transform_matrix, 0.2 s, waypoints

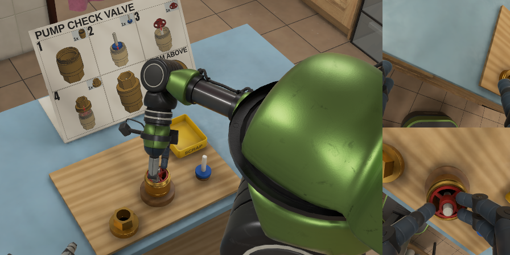R 577 -90 102, 0 -1 -100, 56 -83 0, 25, tips 0 -22 146, 12 20 146, -12 21 146. L 534 256 100, 53 -27 -81, 6 -93 35, 126, tips 0 75 145, 12 -74 147, -12 -74 147. Camera -38 517 1128, 46 -53 -71, -73 -68 4
right matrix: 0.826 0.564 -0.005 0.577 0.564 -0.826 -0.007 -0.090 -0.008 0.003 -1.000 0.102; gripper: 0.025; thumb: 0.000 -0.022 0.146; index: 0.012 0.020 0.146; middle: -0.012 0.021 0.146
left matrix: 0.849 0.060 0.526 0.534 0.233 -0.935 -0.269 0.256 0.475 0.350 -0.807 0.100; gripper: 0.126; thumb: 0.000 0.075 0.145; index: 0.012 -0.074 0.147; middle: -0.012 -0.074 0.147

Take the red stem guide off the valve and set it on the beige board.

right matrix: 0.826 0.563 -0.005 0.577 0.563 -0.826 -0.007 -0.091 -0.008 0.003 -1.000 0.102; gripper: 0.016; thumb: 0.000 -0.018 0.146; index: 0.012 0.016 0.146; middle: -0.012 0.017 0.146
left matrix: 0.848 0.060 0.526 0.534 0.233 -0.935 -0.268 0.256 0.476 0.350 -0.807 0.100
